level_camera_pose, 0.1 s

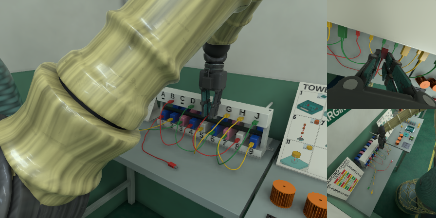R 172 281 750, 0 100 -1, 80 0 -60, 15. Base. Camera 435, 1 34 94, 100 -2 0
R543570438500600499580500440015 B500500500

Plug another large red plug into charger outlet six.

R544571438501600500580499440008
